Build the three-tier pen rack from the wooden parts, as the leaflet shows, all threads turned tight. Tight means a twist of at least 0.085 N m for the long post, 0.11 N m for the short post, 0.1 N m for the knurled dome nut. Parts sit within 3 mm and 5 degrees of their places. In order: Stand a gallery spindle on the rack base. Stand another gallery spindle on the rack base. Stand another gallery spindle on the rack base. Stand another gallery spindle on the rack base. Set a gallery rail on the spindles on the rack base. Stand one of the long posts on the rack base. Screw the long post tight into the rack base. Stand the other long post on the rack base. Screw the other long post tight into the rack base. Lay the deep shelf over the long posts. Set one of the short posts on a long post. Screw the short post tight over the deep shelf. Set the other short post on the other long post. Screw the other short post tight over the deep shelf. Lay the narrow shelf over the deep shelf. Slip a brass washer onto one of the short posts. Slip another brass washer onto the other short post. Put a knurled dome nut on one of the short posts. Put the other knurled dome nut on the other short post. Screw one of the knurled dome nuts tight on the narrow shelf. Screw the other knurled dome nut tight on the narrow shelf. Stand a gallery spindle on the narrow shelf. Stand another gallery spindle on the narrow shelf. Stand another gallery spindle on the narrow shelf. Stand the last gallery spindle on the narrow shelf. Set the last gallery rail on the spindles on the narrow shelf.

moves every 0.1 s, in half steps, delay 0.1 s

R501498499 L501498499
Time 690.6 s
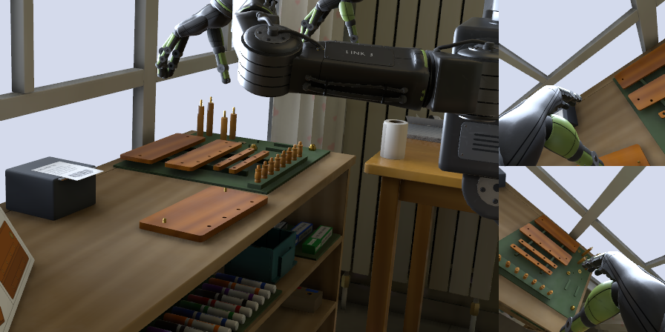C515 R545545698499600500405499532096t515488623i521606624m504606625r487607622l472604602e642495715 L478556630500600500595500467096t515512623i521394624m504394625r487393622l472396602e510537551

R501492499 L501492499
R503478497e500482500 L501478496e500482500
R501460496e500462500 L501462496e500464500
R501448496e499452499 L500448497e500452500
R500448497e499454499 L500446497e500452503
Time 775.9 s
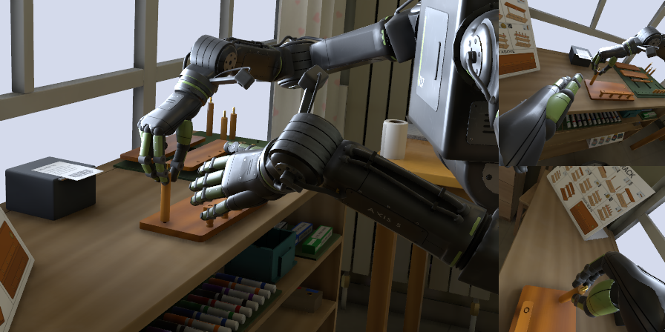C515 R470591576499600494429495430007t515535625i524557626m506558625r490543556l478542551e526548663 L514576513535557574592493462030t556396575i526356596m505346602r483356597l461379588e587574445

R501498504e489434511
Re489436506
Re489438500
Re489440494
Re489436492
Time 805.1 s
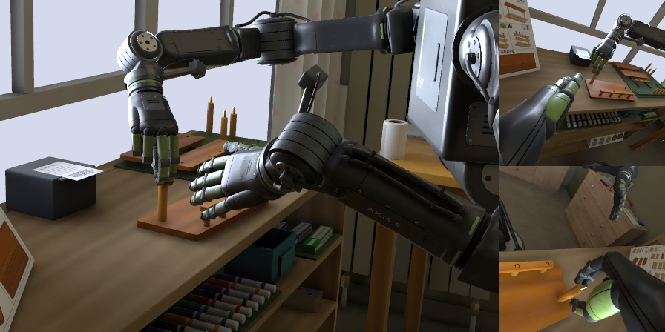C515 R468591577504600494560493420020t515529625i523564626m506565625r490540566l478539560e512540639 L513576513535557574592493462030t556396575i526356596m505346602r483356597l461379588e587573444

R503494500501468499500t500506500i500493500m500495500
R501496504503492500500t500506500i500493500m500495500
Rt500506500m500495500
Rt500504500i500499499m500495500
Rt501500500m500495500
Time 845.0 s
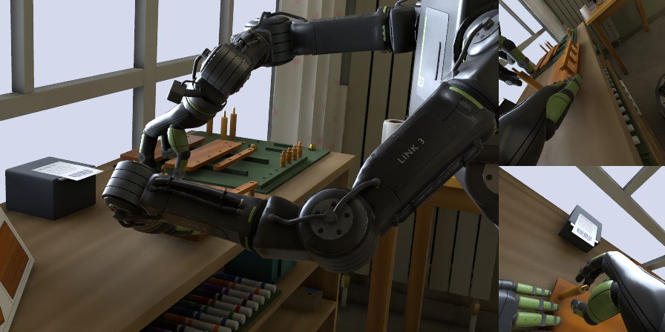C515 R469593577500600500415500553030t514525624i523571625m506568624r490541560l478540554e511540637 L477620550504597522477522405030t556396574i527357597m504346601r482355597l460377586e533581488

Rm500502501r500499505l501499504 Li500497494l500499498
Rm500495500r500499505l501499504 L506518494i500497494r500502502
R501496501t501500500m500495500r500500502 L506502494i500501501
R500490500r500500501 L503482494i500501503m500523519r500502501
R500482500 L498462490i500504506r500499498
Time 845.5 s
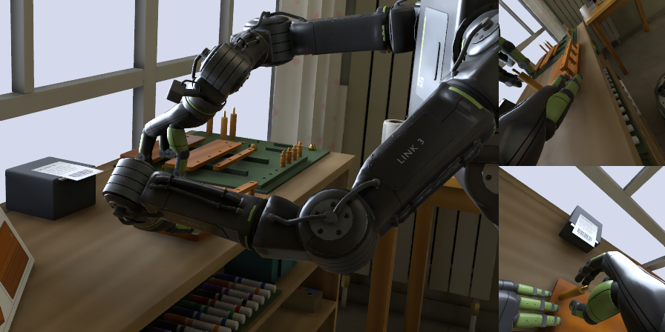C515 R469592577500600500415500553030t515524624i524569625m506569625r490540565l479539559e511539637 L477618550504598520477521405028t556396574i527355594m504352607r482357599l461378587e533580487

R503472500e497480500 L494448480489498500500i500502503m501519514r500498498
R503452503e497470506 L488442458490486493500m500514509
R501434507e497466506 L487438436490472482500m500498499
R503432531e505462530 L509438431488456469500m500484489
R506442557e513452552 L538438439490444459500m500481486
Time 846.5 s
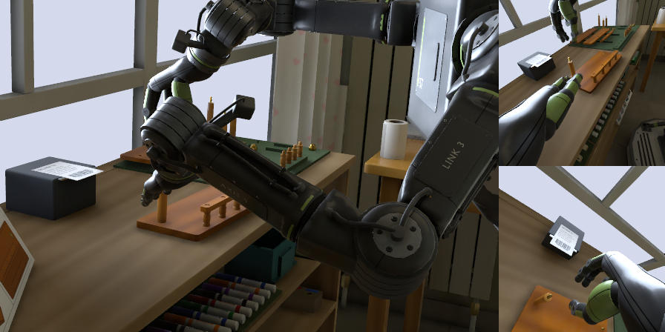C515 R470575585500600500415500553029t515524624i524569625m506569625r490540566l479539559e513526646 L494589524541585533558504418030t556396574i527357597m504347602r482355597l461378587e551577459

L576450451524436456500
L572454455525442463500m500500499
R503498503 L563458461525450471500
L549468470521460479500m500500499
L535478478515472484500
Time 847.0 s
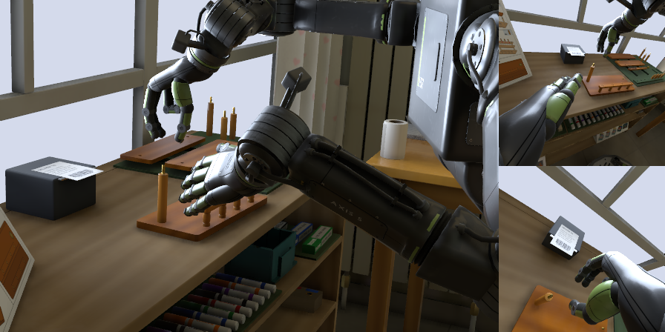C515 R470575585500600500415500553029t515524624i524569625m506569625r490540566l479539559e513526646 L512577514537562569590495456030t556396574i527357597m504346601r482355597l461378587e582574445

L518488490510486490500m500500501
hold
L501498501500500500500
Lm500501500
hold
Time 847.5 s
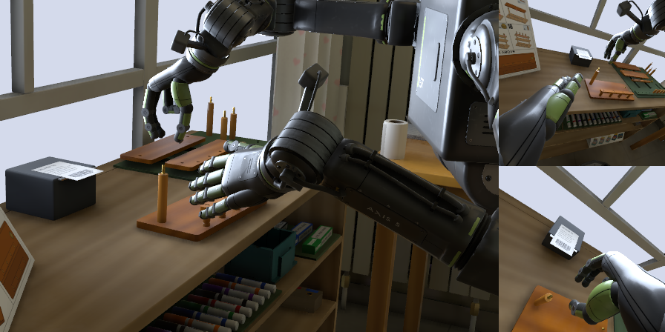C515 R470575585500600500415500553029t515524624i524569625m506569625r490540566l479539559e513526646 L514576513535557574592493462030t556396574i527357597m504347603r482355597l461378587e587574445

hold
hold
L501500504
R501498504
hold
L503498503
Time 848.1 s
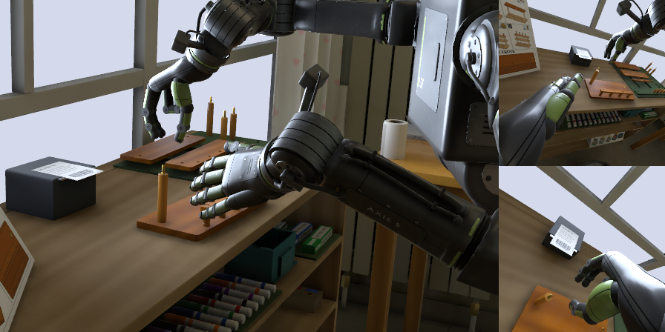C515 R470575585500600500415500553029t515524624i524569625m506569625r490540566l479539559e513526646 L514576513535557574592493462029t556396574i527357597m504347602r482355597l461378587e586574445

hold
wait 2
R500498503
R496498504496500499500
R492496506493498496500e504516510
R487496510491498494500e506528511
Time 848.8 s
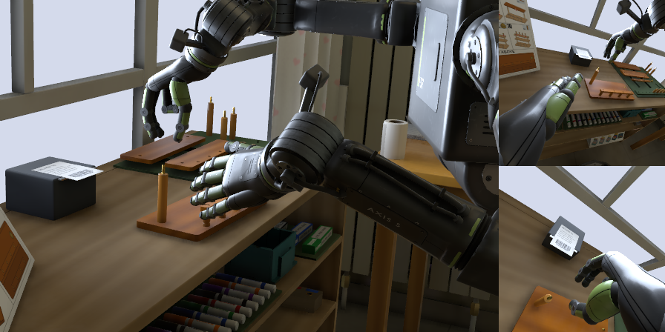C515 R469575586502600498415503552029t515524624i524569625m506569625r490540566l479539559e513527647 L514576513535557574592493462029t556396574i527357597m504347602r482355597l461378587e587574445

R482496513489496494500e509530517
R476496519486496494500e513534524
R472496529483496495500e516538527
R466496540483496495500e520540531
R462496553482496496500e523544531
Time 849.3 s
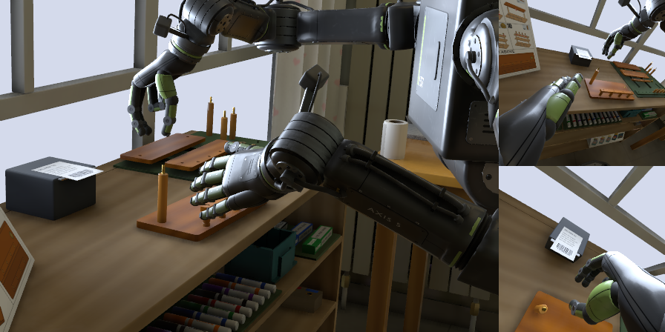C515 R461574591508599485413514548029t515524624i524569625m506569625r490540566l479539559e517537653 L514576513535557574592493462029t556396574i527357597m504347602r482355597l461378587e587574445

R461498568483498497500e529548534
R460502587482500499500e533546538
R460508604483500500500e539546541
R464512622486500503500e543546539
R472516640489502506500e548544542
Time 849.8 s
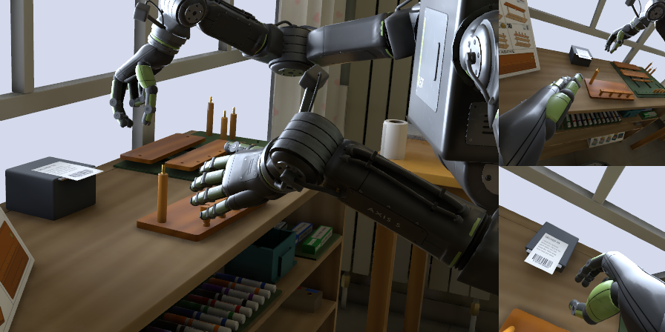C515 R450575615509595470413523544029t515524624i524569625m506569625r490540566l479539559e526549663 L514576513535557574592493462029t556396574i527357597m504347602r482355597l461378587e587574445

R482520656493506507500e554542542
R493524670496506507500e556536540
R506524680500506508500e557530539
R522526686504508507500e560526539
R537524688510508507500e561520538
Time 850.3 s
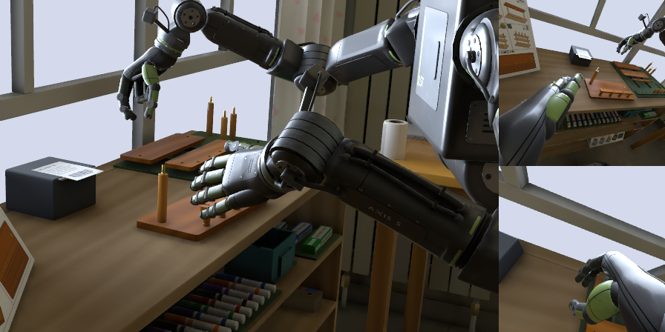C515 R449582661502594467414519548029t515524624i524569625m506569625r490540566l479539559e541558674 L514576513535557574592493462029t556396574i527357597m504347602r482355597l461378587e587574445

R550520689513508507500e560514536
R561516683516508507500e560508533
R571512673517508505500e557504531
R576504662518508504500e554500528
R579498648520506503500e548496525
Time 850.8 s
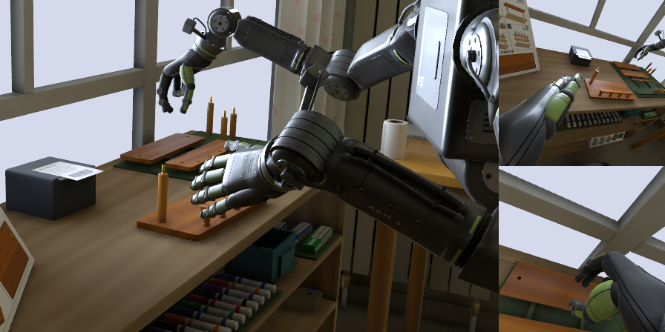C515 R465587710495598480418507556029t515524624i524569625m506569625r490540566l479539559e557560683 L514576514535558574592493462029t556396574i527357597m504347602r482355597l461378587e587574445

R580492632520506500500e545492522
R577488615520504500500e540490519 L501498499
R572486601520504500500e534492517
R564484586518504498500e527490515
R554486567514502497500e523490511
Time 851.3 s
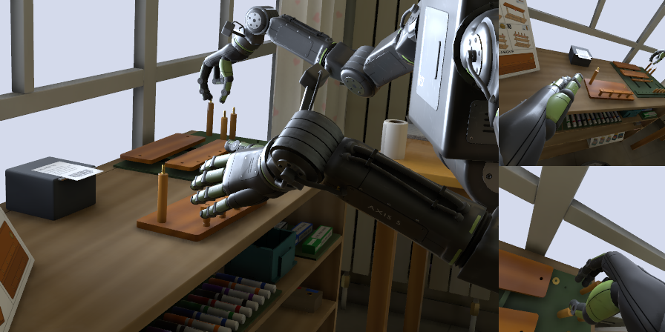C515 R486584743494600498420497560029t515524624i524569625m506569625r490540566l479539559e567558688 L514576514535558574592493462029t556396574i527357597m504347602r482355597l461378587e587574445

R544484552510502498500e518492507
R533488535508502500500
R521490521507502499500
R509494508
hold
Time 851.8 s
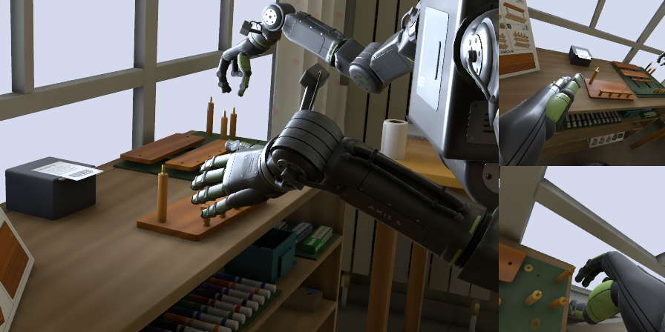C515 R493582751495600504421494561029t515524624i524569625m506569625r490540566l479539559e570556689 L514576514535558574592493462029t556396574i527357597m504347602r482355597l461378587e587574445

R500498497
hold
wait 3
R500496494
hold
hold
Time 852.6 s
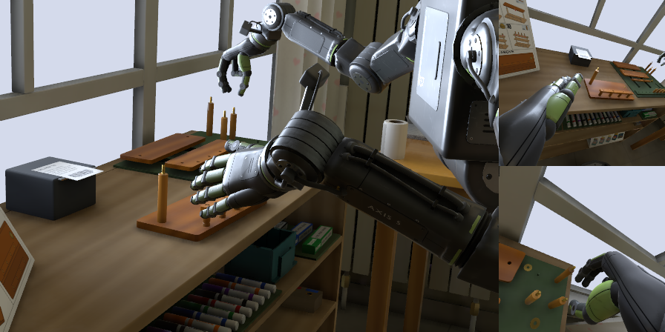C515 R492582751495600504421494561029t515524624i524569625m506569625r490540566l479539559e570556689 L514576514535558574592493462029t556396574i527357597m504347602r482355597l461378587e587574445

hold
R486494503
R470492510
R455492517
R448496519
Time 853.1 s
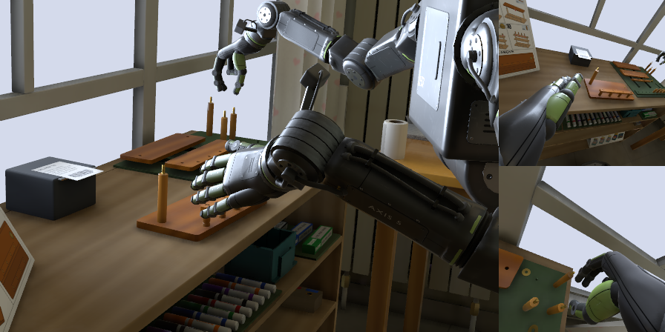C515 R485582753496600503421495561029t515524624i524569625m506569625r490540566l479539559e563552689 L514576514535558574592493462029t556396574i527357597m504347602r482355597l461378587e587574445

R452500517
R463502514501498501500
R479500507
R493496501501500501500
hold
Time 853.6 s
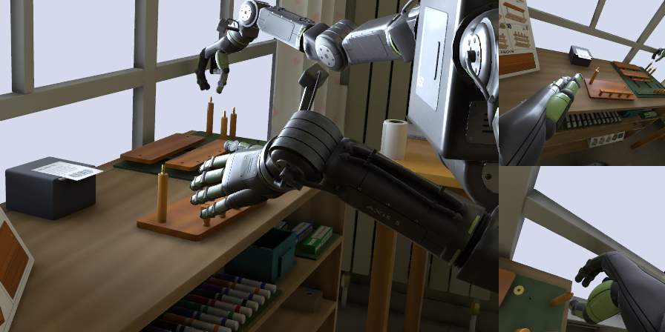C515 R478582756495600503420494560029t515524624i524569625m506569625r490540566l479539559e551544686 L514576514535558574592493462029t556396574i527357597m504347602r482355597l461378587e587574445

hold
hold
hold
R501512499
R503528500
R501540499
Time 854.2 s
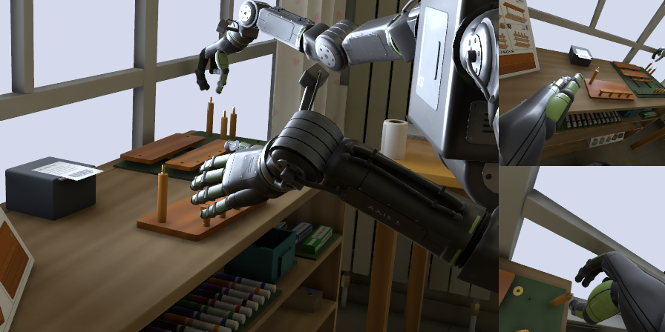C515 R478584756495600504420494560029t515524624i524569625m506569625r490540566l479539559e551546685 L514576514535558574592493462029t556396574i527357597m504347602r482355597l461378587e587574445

R501542499
R501534499
R500522497
R500510497
R503504497
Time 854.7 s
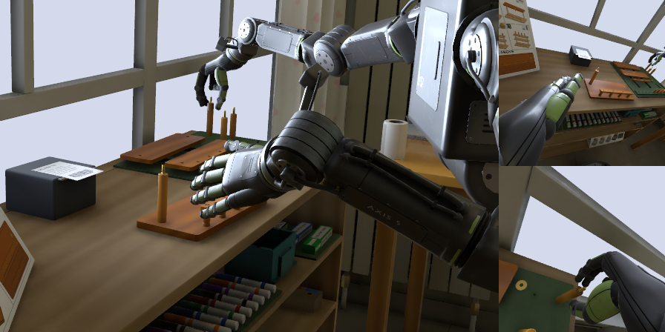C515 R478594756495600503420494560029t515524624i524569625m506569625r490540566l479539559e550548684 L514576514535558574592493462029t556396574i527357597m504347602r482355597l461378587e587574445

hold
hold
hold
Rt500504500i500495500m500495500
hold
Rt500504500i500495500m500495500
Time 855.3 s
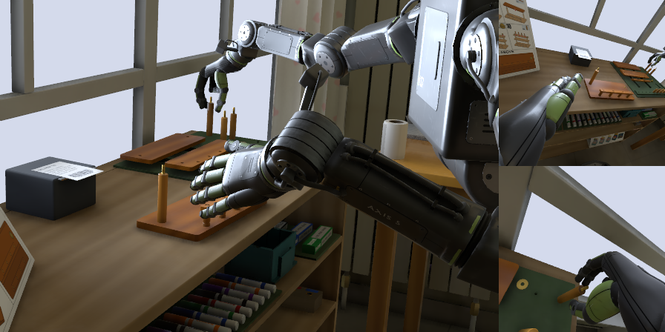C515 R478594756495600503420494560023t515527624i524565625m506565625r490540566l479539559e550548684 L514576514535558574592493462029t556396574i527357597m504347602r482355597l461378587e587574445

Rt500504500i500495500m500495500
Rt500504500i500495500m500495500
Rt500504500i500495500m500495500
Rt500504500i500494500m500495500
Rt500504500i500494500m500495500
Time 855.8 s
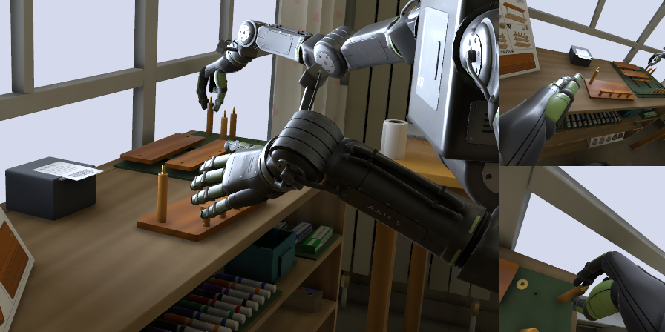C515 R478594756495600503420494560012t515532624i524559626m506559625r490540566l479539559e550548684 L514576514535558574592493462029t556396574i527357597m504347602r482355597l461378587e587574445

Rt500499500i500496500m500495500
Rt500503499i499498499m500499499
Rt500509497i499497498m500498498r500500499l500500499
Rt501514496i499496498m499497498r500500497l501500497
R501492499m499496498
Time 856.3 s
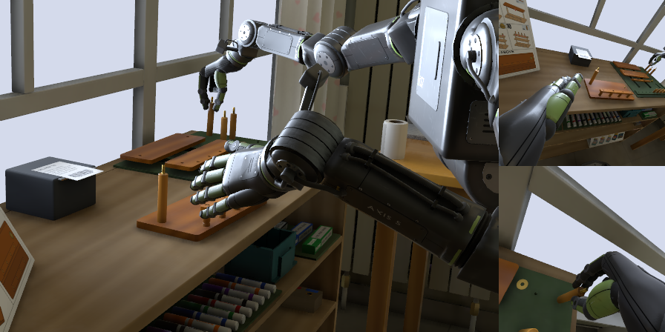C515 R478594756495600503420494560009t515533624i524557625m506557625r490540565l479539558e550548684 L514576514535558574592493462029t556396574i527357597m504347602r482355597l461378587e587574445

R500484497i499494498m499495498r500500497
R501478499r500500497l501501498
R501478499m500495498l500500498
R501468490500498500500r500500497l500500498
R504450473500492500500r500500497l500500498
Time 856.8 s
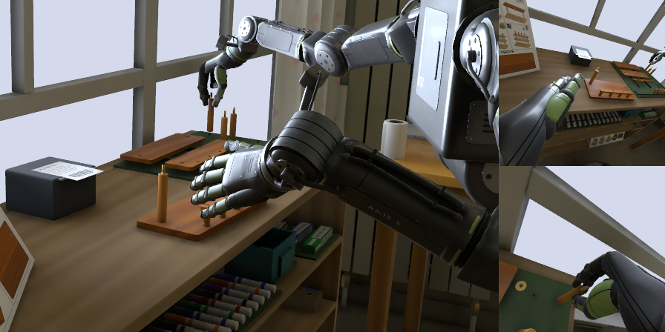C515 R478589756495600503420494560007t515534624i524557626m506556625r490540560l479539554e551548685 L514576514535558574592493462029t556396574i527357597m504347602r482355597l461378587e587574445

R508436452500482500500
R512432428500474500500
R512442408499468501500i498493498m500496498r500501498l500501498
R515460397497466500500
R515480391497464500500
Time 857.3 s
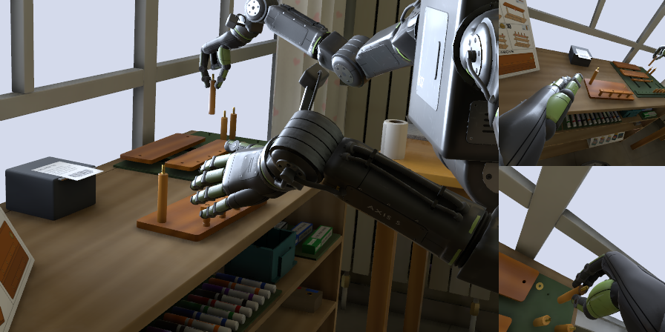C515 R481575736494600503408493540007t515534624i524557626m506556625r490541557l479540552e565555688 L514576514535558574592493462029t556396574i527357597m504347602r482355597l461378587e587574445

R515494388497464500500r499501499l500501499
R515504388496466499500
R515506388497466497500
R513504387499464499500r500502499l500501500
R513504387497464500500
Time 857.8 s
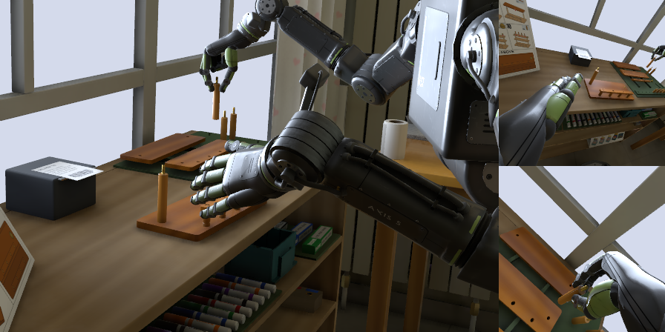C515 R484576707494600501401494509007t515534624i524557626m506556625r490542556l478542551e574564686 L514576514535558574592493462029t556396574i527357597m504347602r482355597l461378587e587574445

R515504388497466500500
R513506390497466500500
R513506390497466500500
R513506390497466497500
R515504388497466497500
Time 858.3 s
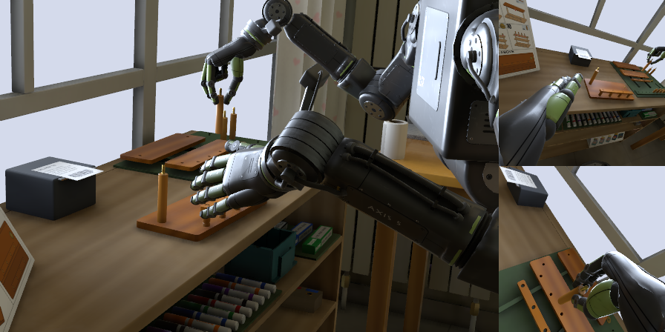C515 R488577677495600498403495478007t515534624i524557626m506556625r490543556l478542551e576571682 L514576513535558574592493462029t556396574i527357597m504347602r482355597l461378587e587574445

R513504390497464500500
R513506390497466500500
R513508390499466499500e481520482
R512510391499466499500
R512514391497466500500
